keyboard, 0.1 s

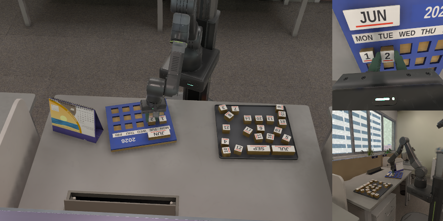R -53 1394 1184, -9 99 6, -98 -7 -20, 32. Base. Camera 1448, 1 75 66, 100 -1 0

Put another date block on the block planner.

> d1 f2 k1 l1 x32
